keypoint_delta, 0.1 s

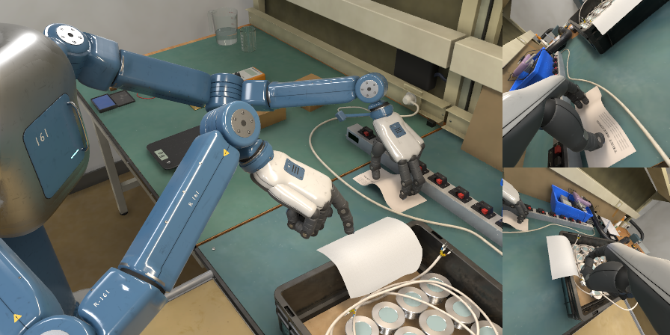R 62 695 701, 0 100 0, 98 0 -22, 0, tips 46 111 134, 41 156 172, 7 57 91, -14 54 84, -31 53 78. L 347 900 1086, 4 100 2, -52 0 86, 85, tips 30 -14 177, 30 -121 178, 5 -121 178, -14 -54 84, -30 -54 77. Camera 921, -4 60 80, 100 6 0

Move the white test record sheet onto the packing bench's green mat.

R500500500t501500501i500500500m500500500r500500500l500500500 L500505499502501497496501505t499498500i501500500m500502500r500500500l501500500
